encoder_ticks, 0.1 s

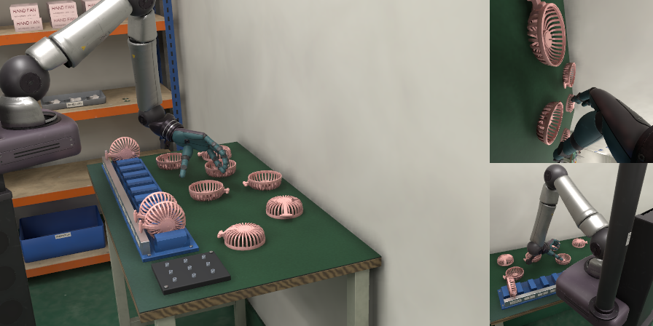R joints 6 61 15 110 78 -73 -76, 455 -142 847, -34 -71 -61, 88 -46 4, 96, tips 15 -12 123, 21 101 126, 4 107 125, -13 107 122, -28 105 102. Torso joints 734. Base. Camera -436 -1461 1408, 58 74 -32, 77 -63 -5
2118,2746,2223,3303,2939,1212,1183,96,15,-12,123,21,101,126,4,107,125,-13,107,122,-28,105,102,734,0,0,2048

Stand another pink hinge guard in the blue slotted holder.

2128,2788,2201,3296,2899,1227,1225,96,15,-11,123,21,105,124,4,107,125,-13,107,122,-28,105,102,734,0,0,2048
